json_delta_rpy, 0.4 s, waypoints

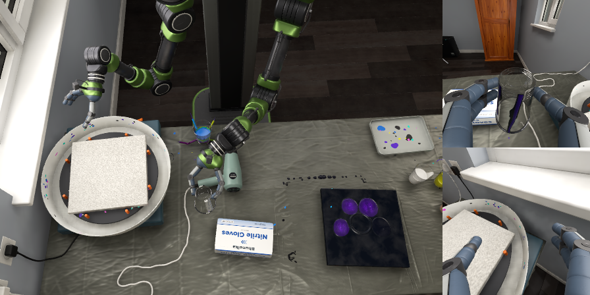R 382 -625 241, 49 -66 -58, -80 -60 0, 116, tips 0 -67 145, 12 66 146, -12 66 147. L 730 -144 243, 91 -22 -35, -24 -97 0, 54, tips 0 35 145, 12 -35 146, -12 -37 147. Camera 1154 -87 1469, -44 1 -90, 5 100 -1

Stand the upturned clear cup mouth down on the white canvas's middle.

{"right": {"position": {"x": 0.0, "y": 0.1, "z": 0.0}, "thumb": {"thumb_x": 0.0, "thumb_y": 0.3, "thumb_z": 0.7}, "index": {"index_x": 0.0, "index_y": -0.8, "index_z": 0.6}, "middle": {"middle_x": 0.0, "middle_y": -0.8, "middle_z": 0.6}}, "left": {"position": {"x": -67.5, "y": -167.9, "z": -1.3}, "rotation": {"roll": 0.0, "pitch": 0.1, "yaw": -10.6}, "grip": 0.31, "thumb": {"thumb_x": 0.0, "thumb_y": -4.4, "thumb_z": -0.5}, "index": {"index_x": 0.0, "index_y": 2.5, "index_z": -0.3}, "middle": {"middle_x": 0.0, "middle_y": 3.8, "middle_z": -0.2}}}
